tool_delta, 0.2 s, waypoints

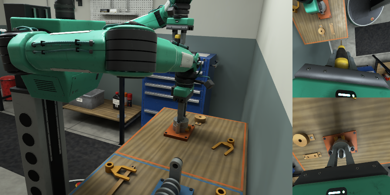R 146 329 772, -1 100 0, -43 0 -90, 23. L 144 93 992, 0 100 1, -72 0 69, 29. Base. Camera 398, 1 32 95, 100 -4 0

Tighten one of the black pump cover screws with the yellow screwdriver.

R500499500500500500509 L500500500500500500471 B500500500
